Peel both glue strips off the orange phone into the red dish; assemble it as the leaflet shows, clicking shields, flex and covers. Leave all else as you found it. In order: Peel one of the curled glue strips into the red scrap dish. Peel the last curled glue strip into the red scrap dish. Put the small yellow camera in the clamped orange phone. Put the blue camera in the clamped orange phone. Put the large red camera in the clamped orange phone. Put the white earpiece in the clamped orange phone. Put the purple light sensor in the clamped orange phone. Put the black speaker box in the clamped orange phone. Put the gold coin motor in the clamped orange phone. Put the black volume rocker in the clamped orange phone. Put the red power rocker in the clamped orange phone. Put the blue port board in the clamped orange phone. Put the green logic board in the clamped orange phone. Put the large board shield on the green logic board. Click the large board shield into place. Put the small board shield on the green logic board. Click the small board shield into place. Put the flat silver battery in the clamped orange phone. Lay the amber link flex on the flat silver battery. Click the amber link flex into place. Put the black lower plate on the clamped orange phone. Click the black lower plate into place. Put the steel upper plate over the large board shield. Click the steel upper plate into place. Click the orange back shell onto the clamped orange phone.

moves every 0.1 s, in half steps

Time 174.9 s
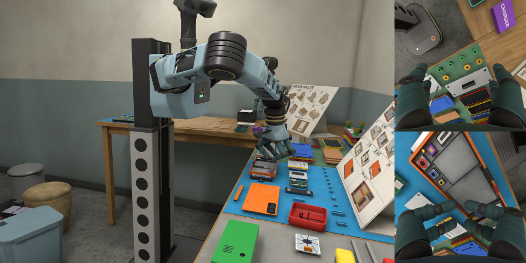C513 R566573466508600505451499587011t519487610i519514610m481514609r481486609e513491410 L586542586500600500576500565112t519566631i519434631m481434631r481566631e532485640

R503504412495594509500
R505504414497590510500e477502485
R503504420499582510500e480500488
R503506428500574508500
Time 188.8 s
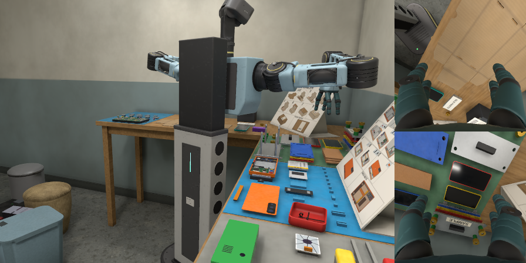C513 R644538551500600500499500600112t519434631i519566631m481566631r481434631e635498477 L510542665500600500470500595112t519566631i519434631m481434631r481566631e439485636

B512502543
B510501535
B508501527
B506501519
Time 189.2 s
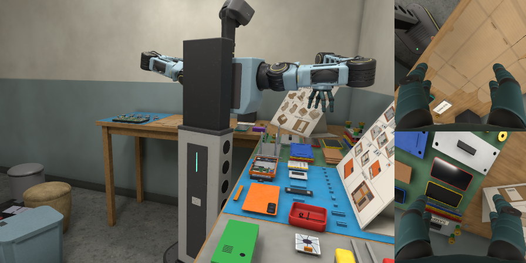C513 R645538568500600500489500599112t519434631i519566631m481566631r481434631e643498492 L499542666500600500460500592112t519566631i519434631m481434631r481566631e431485630

B503501510
hold
hold
hold
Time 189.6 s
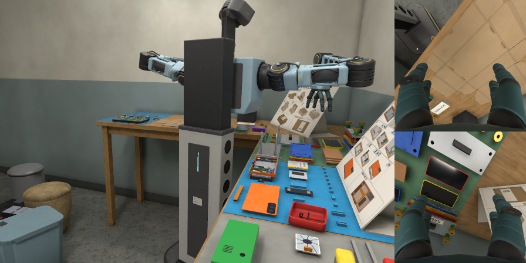C513 R645538570500600500487500599112t519434631i519566631m481566631r481434631e644498495 L497542667500600500458500591112t519566631i519434631m481434631r481566631e430485629

hold
hold
hold
hold
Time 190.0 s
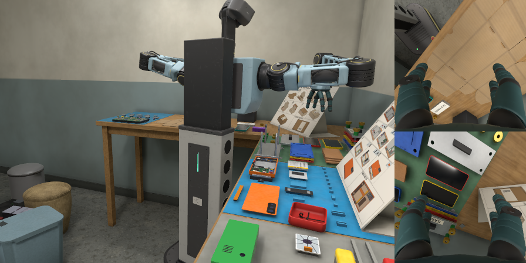C513 R645538570500600500487500599112t519434631i519566631m481566631r481434631e644498495 L497542667500600500458500591112t519566631i519434631m481434631r481566631e430485629

hold
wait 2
R502500499500510500500
R505502497500522500500
R511506497498538499500
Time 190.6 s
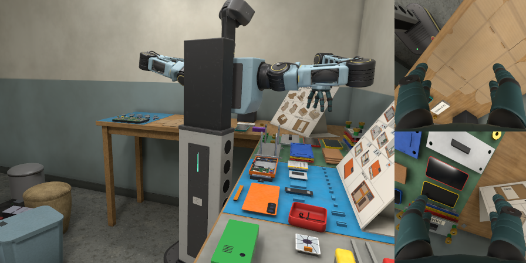C513 R645538570500600500491500600112t519434631i519566631m481566631r481434631e644498495 L497542667500600500458500591112t519566631i519434631m481434631r481566631e430485629

R514508495498548499500
R518508495498554499500
R518506495499556498500
R519506493500558500500
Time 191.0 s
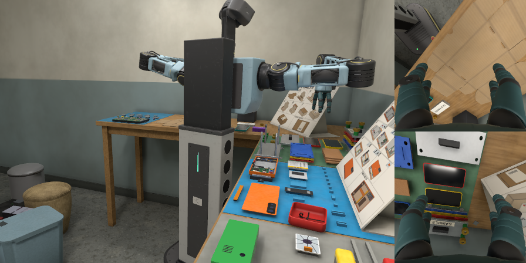C513 R648540570500600498523501597112t519434631i519566631m481566631r481434631e644498495 L497542667500600500458500591112t519566631i519434631m481434631r481566631e430485629

R521506493500558500500
R521504491502558501500
R523504492502558501500
R525502490504558499500
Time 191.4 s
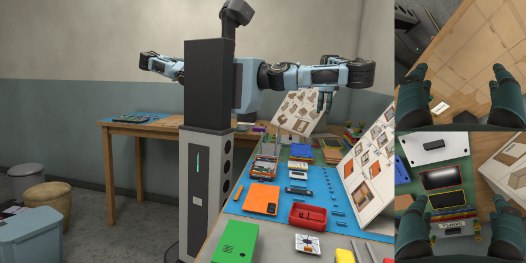C513 R652541569499600499553501585112t519434631i519566631m481566631r481434631e644499495 L497542667500600500458500591112t519566631i519434631m481434631r481566631e430485629

R528500489504558499500
R530496488506558500500
R532494488511556499500
R537490487515556498500
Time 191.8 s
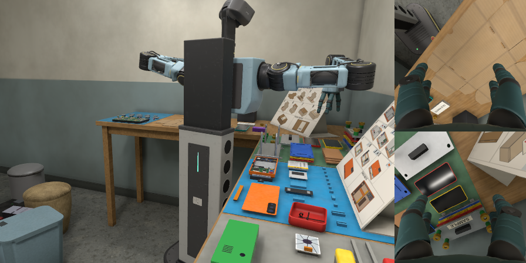C513 R657540567500600504577498564112t519434631i519566631m481566631r481434631e643501492 L497542667500600500458500591112t519566631i519434631m481434631r481566631e430485629

R543486487518554496500
R553482489523552498500
R559480497527550499500
R563488511528550503500
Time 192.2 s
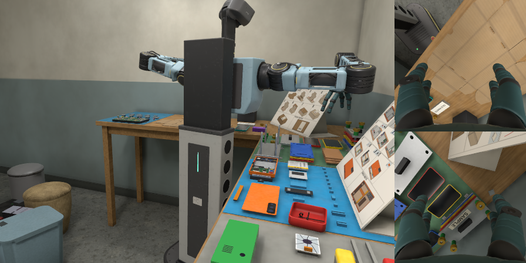C513 R666538567503599516592491539112t519434631i519566631m481566631r481434631e641503488 L497542667500600500458500591112t519566631i519434631m481434631r481566631e430485629

R562500525527550507500
R560516537526550511500
R559528543525548515500
R556540544525550515500
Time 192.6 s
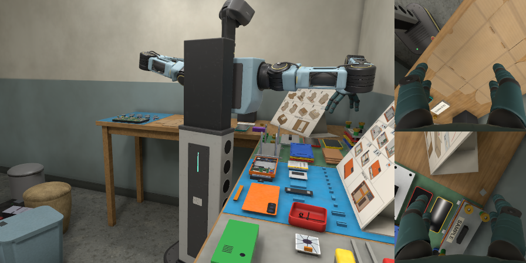C513 R675540573502596529599495511112t519434631i519566631m481566631r481434631e641503489 L497542667500600500458500591112t519566631i519434631m481434631r481566631e430485629

R553548541523550515500
R549558540517550513500
R543566539511546511500
R535570541504536509500
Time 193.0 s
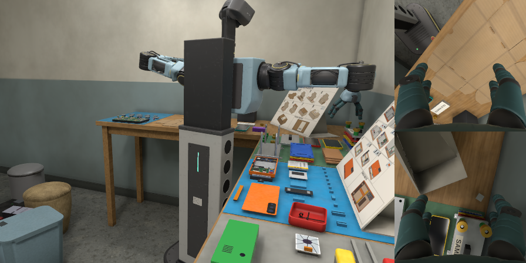C513 R684549580503593536599503484112t519434631i519566631m481566631r481434631e643502493 L497542666500600500458500591112t519566631i519434631m481434631r481566631e430485629

R523572544498526508500e522482549
R513576545490516508500e526476565
R504578545484510506500e529476576
R501576534479508502500
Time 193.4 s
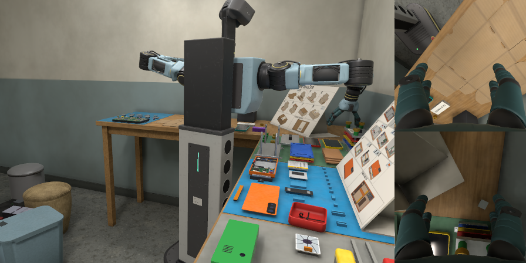C513 R686562587502595531596506474112t519434631i519566631m481566631r481434631e647499502 L497542667500600500458500591112t519566631i519434631m481434631r481566631e430485629

R500568523478510498500
R500554506481512495500
R503534497488514492500
R502518492
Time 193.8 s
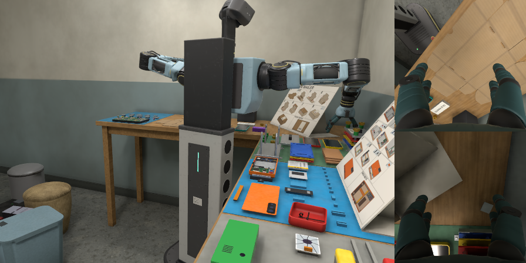C513 R687570588506598521594501467112t519434631i519566631m481566631r481434631e650497510 L497542667500600500458500591112t519566631i519434631m481434631r481566631e430485629

hold
hold
hold
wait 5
R499508502
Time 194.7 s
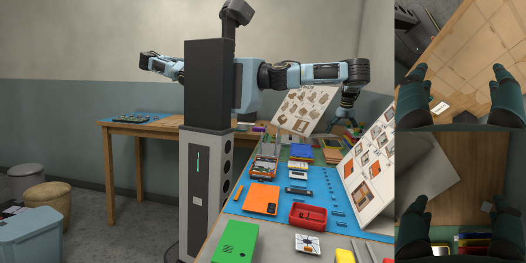C513 R687571588507598520594500466112t519434631i519566631m481566631r481434631e650498510 L497542667500600500458500591112t519566631i519434631m481434631r481566631e430485629

R503518505
R502526507498500501500
R502528507
R501524504
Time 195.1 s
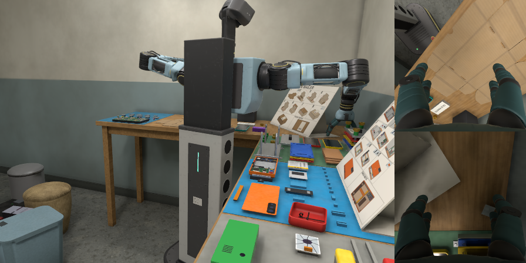C513 R688575589506598519594500466112t519434631i519566631m481566631r481434631e650498513 L497542667500600500458500591112t519566631i519434631m481434631r481566631e430485629

R499518502
R496512501502494501500
R491504502502486501500
R485502502502472501500
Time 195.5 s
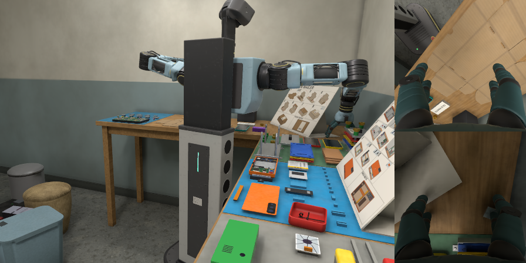C513 R687576589505598520595501470112t519434631i519566631m481567631r481434631e650499514 L497542666500600500458500591112t519566631i519434631m481434631r481566631e430485629

R479502502500460500500
R476502504500448500500m500498501
R474500503500444500500
R476500504499442502500
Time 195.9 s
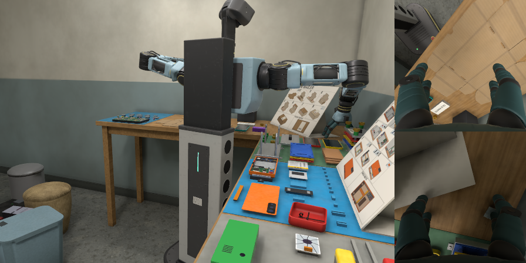C513 R683577590501598520600500497112t519434631i519566631m481568630r481434631e650499513 L497542667500600500458500591112t519566631i519434631m481434631r481566631e430485629

R479500502499444502500m500497501
R483500502499452502500m500497501
R489500501501464502500
R494494500
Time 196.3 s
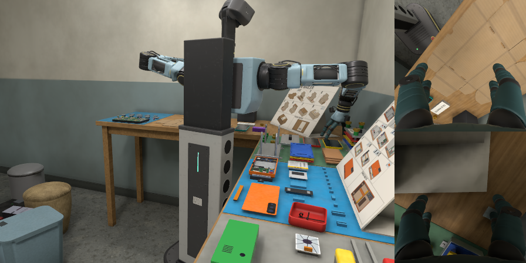C513 R681577590496598519598500520112t519434631i519566631m481567631r481434631e651500514 L497542667500600500458500591112t519566631i519434631m481434631r481566631e430485629

R499488498m500497502
R507482496
R514478495
R518476496500500500500m500501499
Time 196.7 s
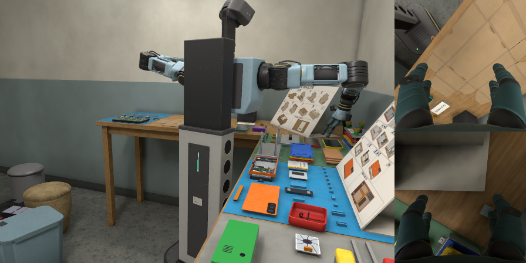C513 R682575590494598520597501524112t519434631i519566631m481564632r481434631e651500514 L497542667500600500458500591112t519566631i519434631m481434631r481566631e430485629

R517478498
R513484499
hold
hold
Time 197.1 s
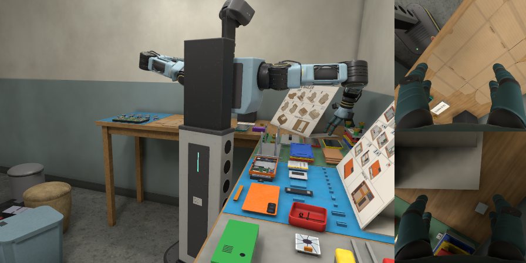C513 R684572590494598520597501524112t519434631i519566631m481566631r481434631e651499515 L497542667500600500458500591112t519566631i519434631m481434631r481566631e430485629

hold
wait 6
R501500498501498498500t500511500i500489500m500489500r500511500
Rt500512500i500488500m500488500r500512500
R502498499500496500500t500510500i500489500m500489500r500511500
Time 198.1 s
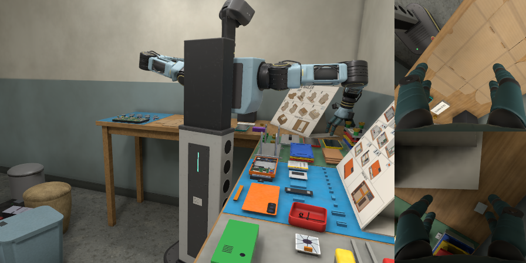C513 R684572590494598520597501525095t519445632i519556632m481556631r481444631e651499515 L497542667500600500458500591112t519566631i519434631m481434631r481566631e430485629

R502498499500494500500t500510499i500490499m500489499r500511499
R504498501500492500500t500510499i500489499m500489499r500511499
R506498502500490500500t500510495i500489495m500489494r500511494
R506498502500488500500t500513486i500487487m500487486r500513486
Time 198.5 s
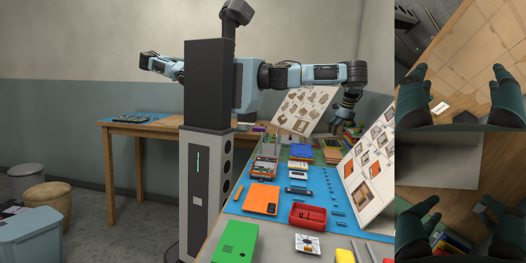C513 R685572590493598519596501529070t519457628i519543629m481543628r481457628e651499516 L497542667500600500458500591112t519566631i519434631m481434631r481566631e430485629

R508498500498486499500t500516483i500483483m500484483r500516483
R508498500499486498500t500513486i500486485m500487486r500514486
R510498501497484497500t500509491i500490489m500490490r500510490
R510498501497484497500t500508495i500492493m500491494r500509494
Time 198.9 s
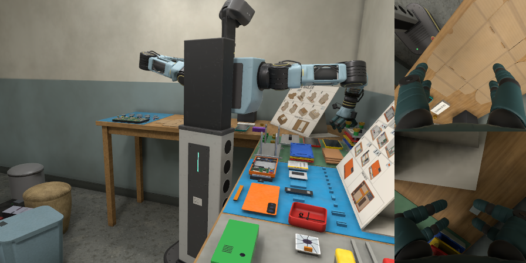C513 R687572590492598517593501537036t519474611i519527612m481527612r481473612e651499518 L497542667500600500458500591112t519566631i519434631m481434631r481566631e430485629

R510498503497482497500t500508497i500492496m500492496r500508496
R512498503497480497500t500502498i500497498m500497498r500503498
R512498503497478495500t500511493i500484490m500484490r500516490e501494521
R512498501497476495500t500504498i500494497m500494497r500506497e502494523
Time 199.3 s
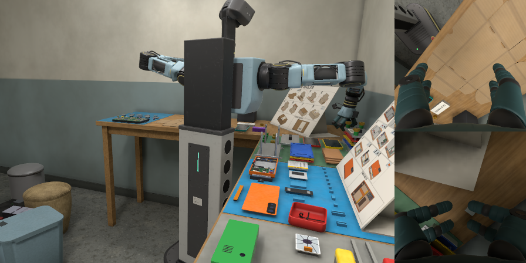C513 R689572591492599515588500547016t519483607i519515606m481515606r481485606e651499521 L497542667500600500458500591112t519566631i519434631m481434631r481566631e430485629

R510500503497474495500t500509495i500488492m500487492r500513492
R510502501497472495500t500497502i500505504m500505504r500494504
R508506502497470495500r500493505
R506508500497470495500m500508505
